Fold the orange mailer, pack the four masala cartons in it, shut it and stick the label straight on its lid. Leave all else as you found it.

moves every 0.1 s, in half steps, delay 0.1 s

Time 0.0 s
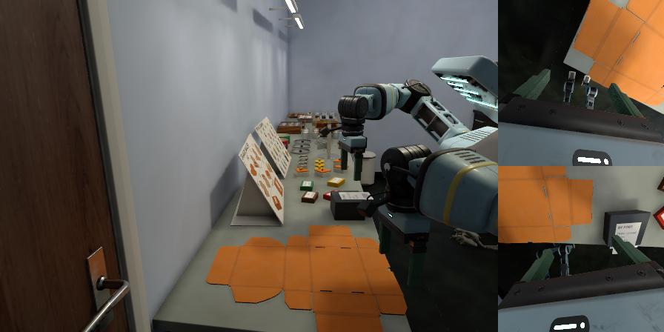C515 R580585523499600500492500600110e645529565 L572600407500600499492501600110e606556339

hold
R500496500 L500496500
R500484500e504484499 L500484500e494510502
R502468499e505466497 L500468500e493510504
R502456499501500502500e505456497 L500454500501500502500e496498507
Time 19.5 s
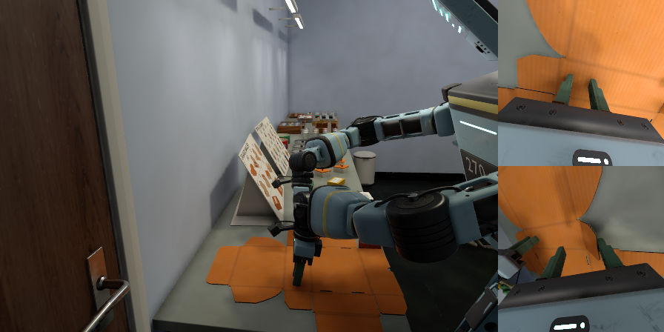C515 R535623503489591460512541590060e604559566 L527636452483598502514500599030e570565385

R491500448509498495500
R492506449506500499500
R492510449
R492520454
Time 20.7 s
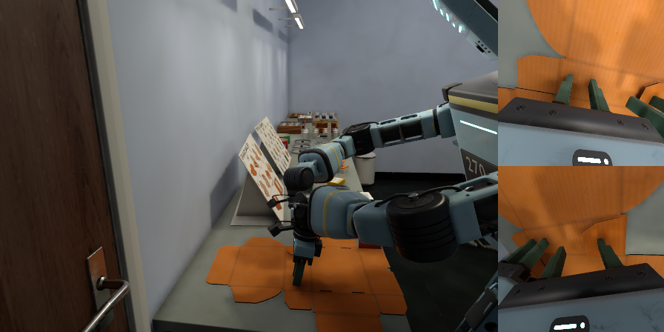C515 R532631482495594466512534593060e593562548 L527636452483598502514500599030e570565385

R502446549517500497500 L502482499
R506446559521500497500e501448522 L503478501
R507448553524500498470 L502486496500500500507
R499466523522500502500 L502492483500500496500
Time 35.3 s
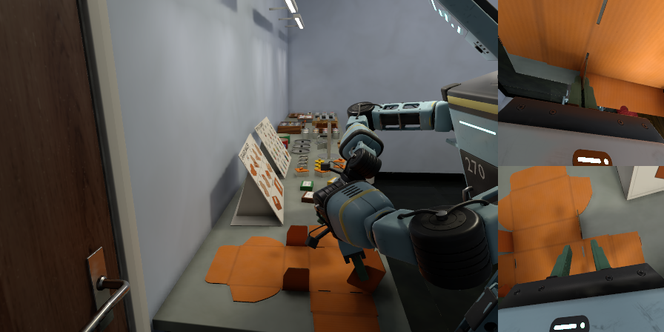C515 R550613499442581507513500599036e602546566 L566625437539592495514500599002e572566369

R503526498 L487512501495500464500
R504528500e497510495 L487512501495500464500
R504528500 L488514502494500464500e497508568
R504530500 L489514501494500464500e499504579
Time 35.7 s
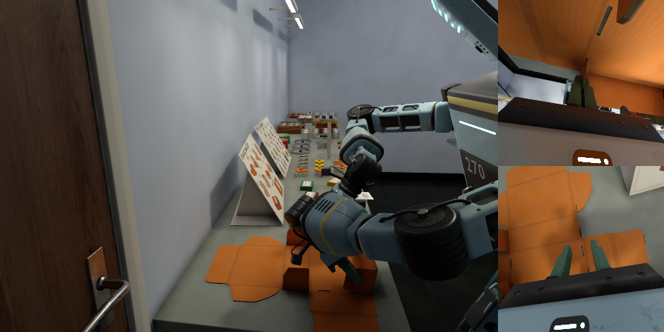C515 R551618499442581507513500599036e602549565 L563627437563577492513500599002e571569380

R504524500 L492512502496500472500e501502566
R502510499
L497508499501500497500
hold
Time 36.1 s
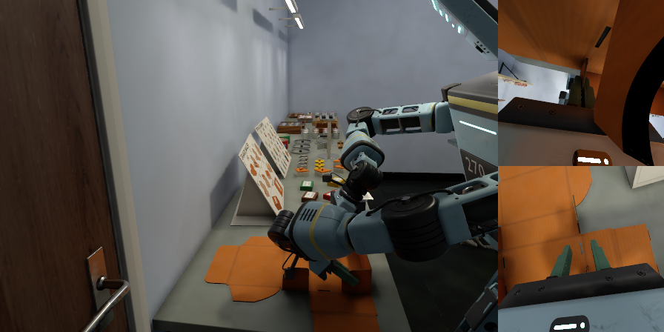C515 R551622499442581507513500599036e602551565 L561628438577563489513500599003e571569392

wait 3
R496500500
hold
R497500502
hold
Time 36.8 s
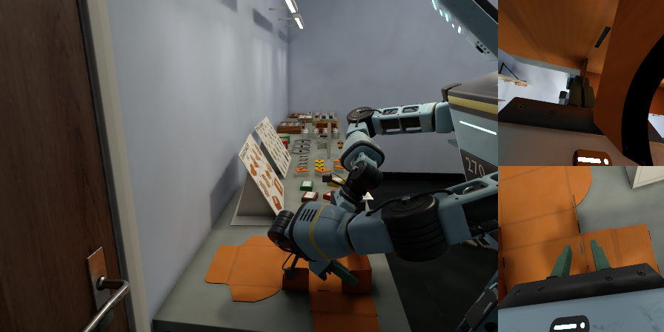C515 R551622499442581507513500599036e601551565 L561628438577563490513500599002e571570393

hold
R502532499
R504562500500502500500
R505568502
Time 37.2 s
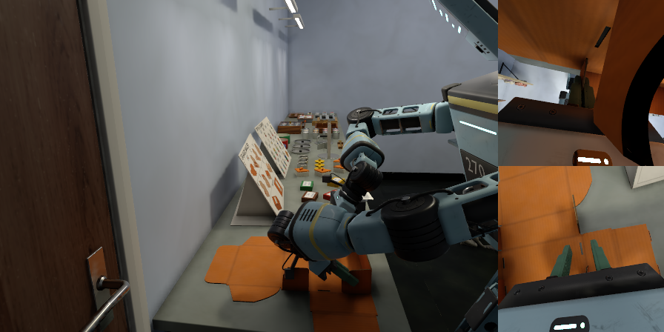C515 R551624499442581507513500599036e602553565 L561628438577563490513500599002e571570393

R504552502e500528491 L497508499500500500523
R503530501e499512494
hold
hold
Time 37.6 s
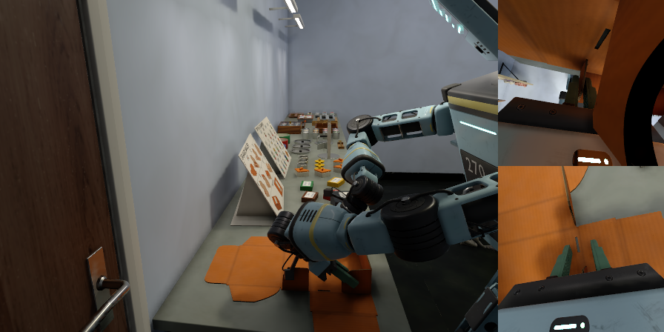C515 R552634499442581508514501599036e602558563 L561629438577563490513500599017e571570393

L496500498500500500500
L493486499500500509500
L488470500502500520500
L484460500502502524500
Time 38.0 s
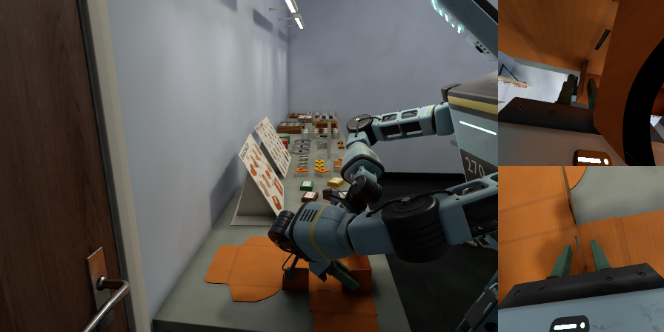C515 R553634499444582507514501599036e602558563 L561628438575566490514500599025e571569391

L479462503502502524500
L448456509504500528500
L413454512506500531503
L396466515506500531500
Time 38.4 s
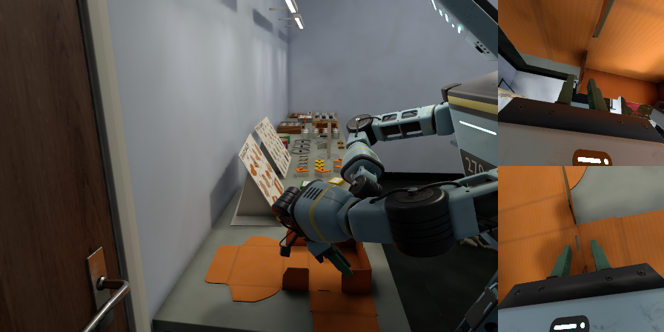C515 R553634499443582507514501599036e602558563 L555620438561579491514500599025e568561385

L394484516504500532500e494462547
L397500517504500532500e499472551
L403514516505500534500e501484550
L413534512505500534500e505500541
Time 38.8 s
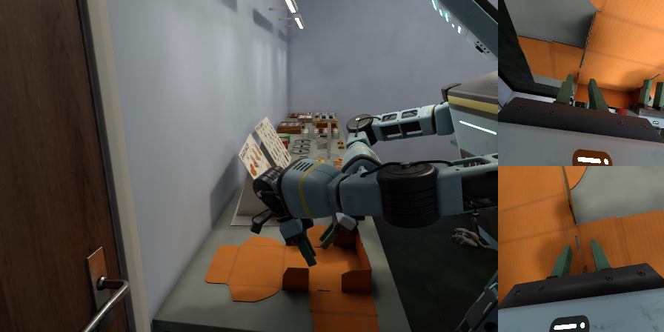C515 R552634499443582507514501599036e602558563 L533615441541591494514500599028e567554394

L427542509504500532500e505508529
L457534506502500520503e503510514
L483514503500500509500e499504503
hold
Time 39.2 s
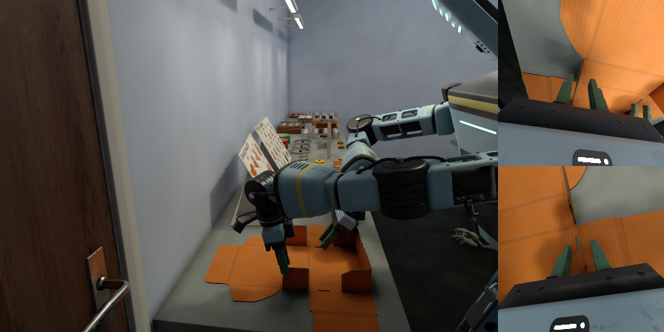C515 R553634499443582507514501599036e602558563 L518621443522598497515500599031e568554401

hold
hold
hold
hold
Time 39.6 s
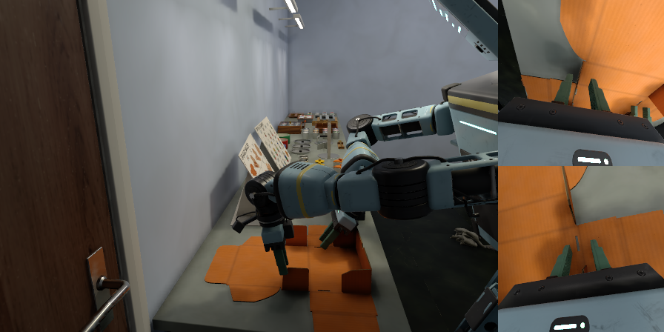C515 R552634499443582507514501599036e602558563 L518622444520598497515500599031e568554401

L504524500500500500494
L508546498500500500488
L510550497
L506538499
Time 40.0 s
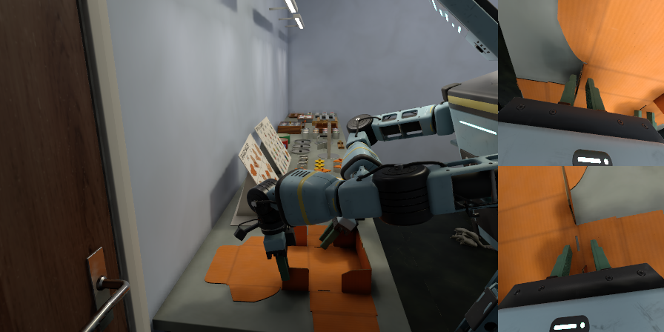C515 R553634499443582507514501599036e602558563 L519628443521598497515500599019e568557401

L503522498
hold
hold
L500502500500500500481
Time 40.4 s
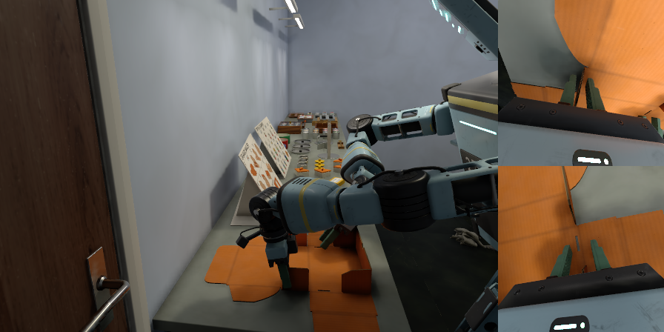C515 R552634499443582507514501599036e602558563 L520631443520598497515500599019e569560400

hold
hold
L497500499
hold
L499494498501500511500
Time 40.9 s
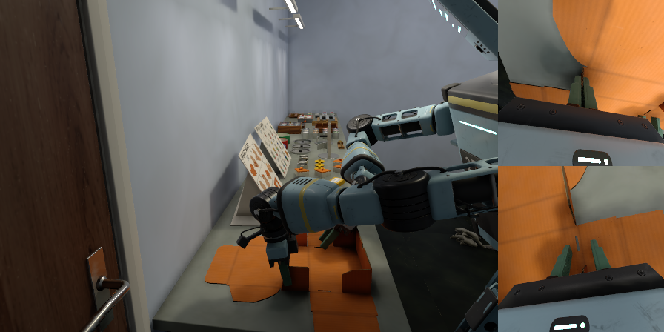C515 R552634499443582507514501599036e602558563 L520632443520598497515500599002e569560400

L501490497501500522500
L504486495503500530500
L507486496504500532500
L507486496505500534500e499476429
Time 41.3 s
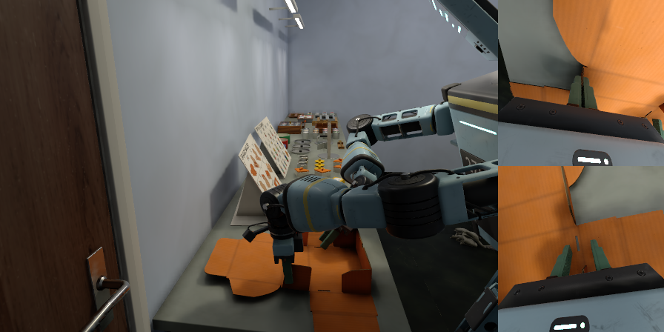C515 R552634499443582507513501599036e602558563 L521630443507600499514500599002e568558389

R499514503 L510486497506500536500
L510486497505500536500
L511488496505500536500
L512488498505502534500
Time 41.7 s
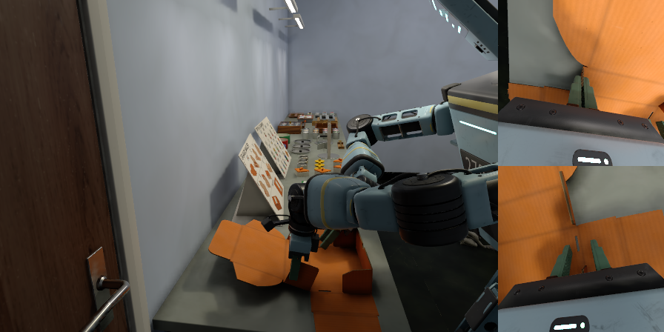C515 R552634499443582507513501599036e602558563 L524627442481598502514500599002e568554375

L512490498505502534500
L515492498504500535500
L515494498504500535500
L515496498505502534500e507508480
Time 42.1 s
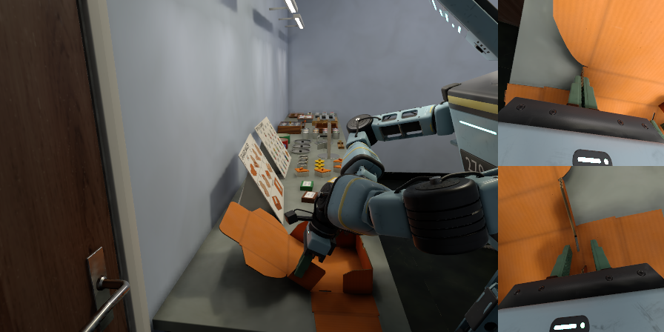C515 R552634499443582507513501599036e602558563 L527624442457590506514500599002e569553368

L517498497505502534500e507512484
L517500497504502532500e507518489
L517502497504500532500e508526493
L521508497502500524500
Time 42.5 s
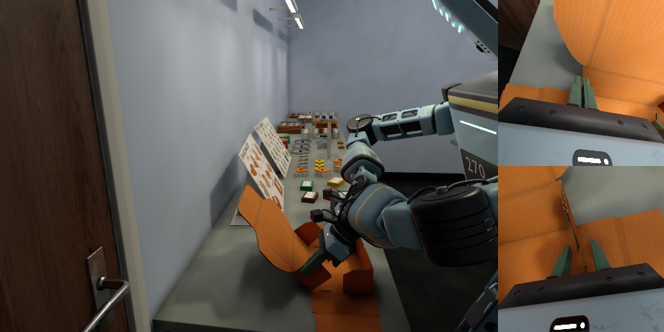C515 R552634499443582507513501599036e602558563 L530623441435575510514500599002e571556364

L528520496500500512500
L534532495
L543544494497502490500
L545554495497502486500
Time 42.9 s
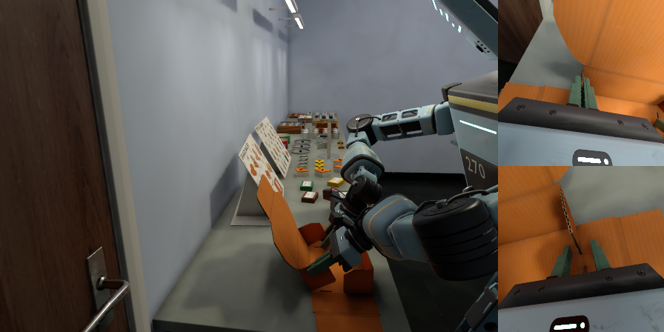C515 R552634499443582507514501599036e602558563 L534622441424564511514500599003e572560363

L538558494497502479500
L524552498496502472500e499504503
L509538500
hold
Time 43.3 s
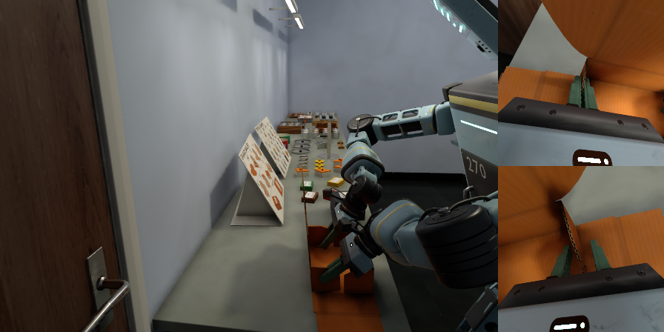C515 R553634499443582507514501599036e602558563 L541628440429570510514500599003e573562363

hold
hold
hold
R499514503502502503464
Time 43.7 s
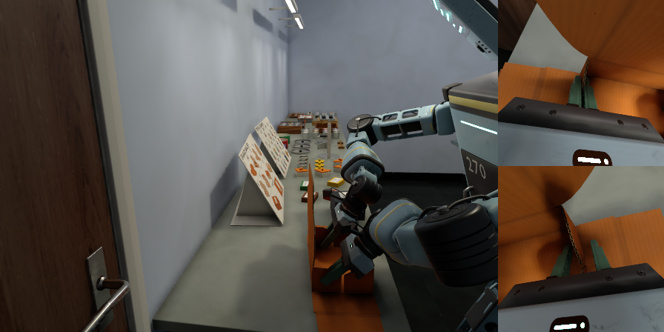C515 R552634499443582507514501599036e602558563 L541629440431571510514500599002e573562363

hold
hold
hold
hold
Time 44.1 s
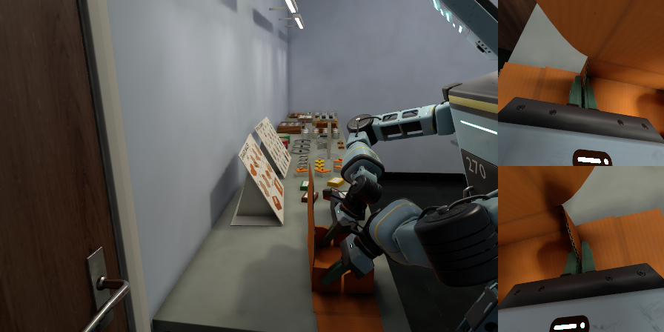C515 R553634498444582506513501599004e602558563 L541629440431571510514500599002e573562363

hold
R498514508503504505500 L497522499499500494516
hold
L496520500
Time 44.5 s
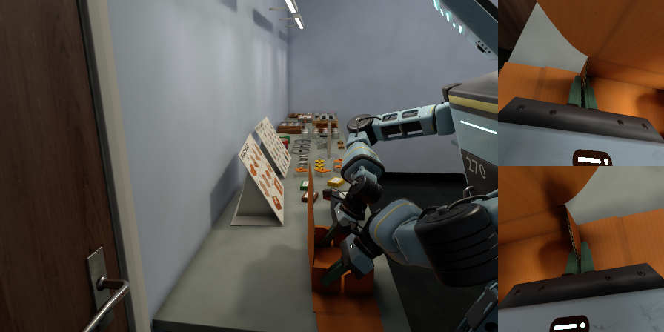C515 R553634498444582507513501599003e602558563 L542630440432572510514500599010e573562363

hold
L504490500502500496500
L517470497504502491500
R498514505 L525456495505502488500
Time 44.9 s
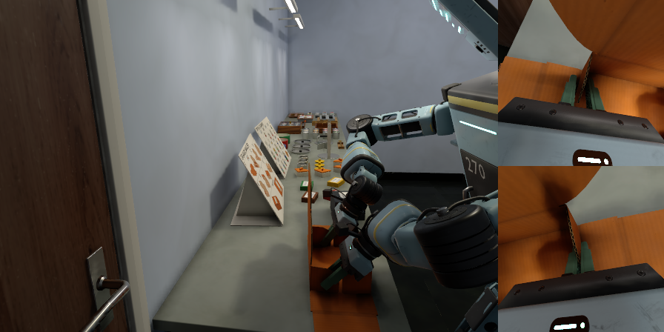C515 R553634498444582507514501599003e602558563 L542629440434574511515499599018e573563363

L528452496505502488500e499466478
L524452482506504483500
L518446458513506474500
L511448434517508470497
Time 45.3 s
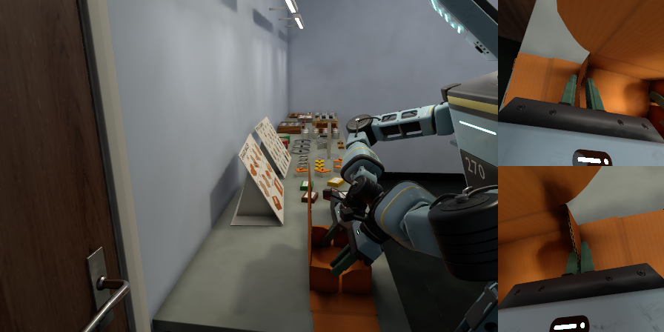C515 R553634498444582507514501599003e601558563 L548618437443580516517492598018e573555356

L508460424519508469500
L503470420519508469500e573458397
L499480418519508469500e576464411
L496492415519508469497
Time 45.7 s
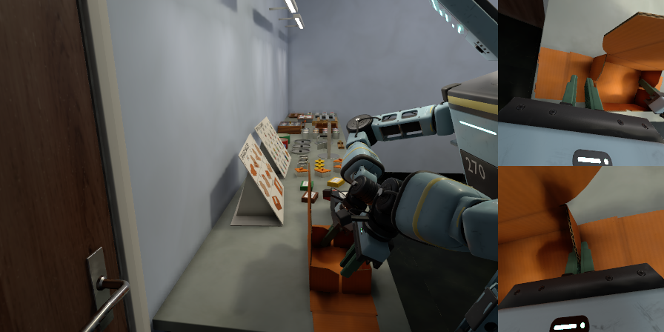C515 R553634498444582507514501599003e602558563 L549610420464588531518474595015e586546333

L494502416519508469500
L494512421518508467500
L494522425518508467500
L495536434519508469500
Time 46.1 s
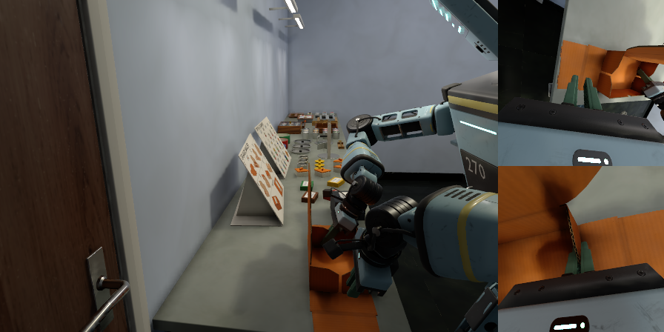C515 R553634498444582507514501599003e602558563 L548611402487588545515457589012e601543320

L495552443519508469500
L497548463516506475503
L498526485
L499506498501502497494
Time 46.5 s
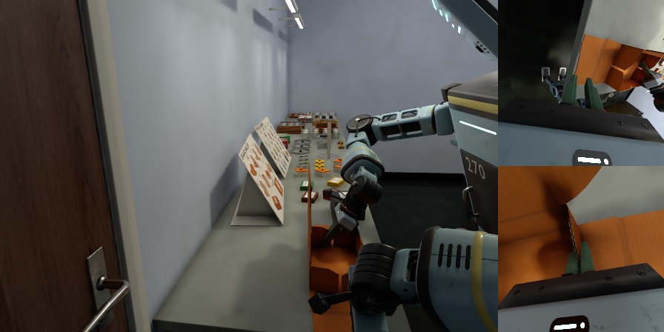C515 R553634498444582507514500599003e602558563 L548619392506583556509444582015e603548319

hold
hold
hold
hold
R498514505490502506500 L496516509507502501500
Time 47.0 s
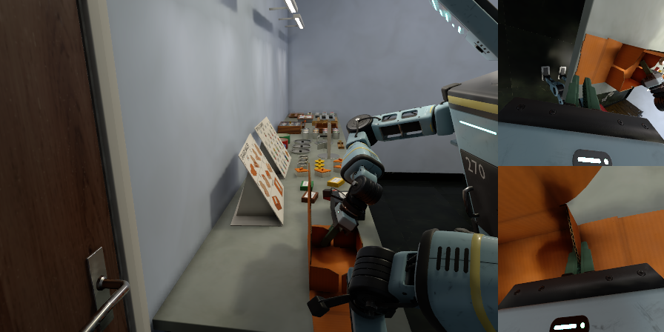C515 R553634498444582507514501599003e602558563 L548619392507583556510444582009e603548319

R498514505477502508500 L491530517515504498500
R498514505473502509500 L490536519519504496500
R498512505475502509500 L491532526517504497500e482522517
R498512504485502506500 L502524556511502499500e473514522
